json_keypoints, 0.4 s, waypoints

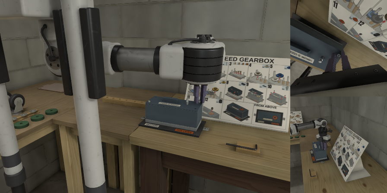R 624 -296 109, 0 0 -100, 68 -74 0, 17. Base. Camera -237 -459 399, 86 41 -31, 42 -91 -1
{"arm": {"points": [623.6, -296.2, 228.7, 611.7, -282.3, 108.7, 636.5, -309.3, 108.7]}, "base": [0.0, 0.0, 0.000]}

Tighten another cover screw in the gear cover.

{"arm": {"points": [623.5, -296.0, 229.0, 605.9, -296.8, 108.9, 642.5, -294.5, 109.2]}, "base": [0.1, 0.0, 0.000]}
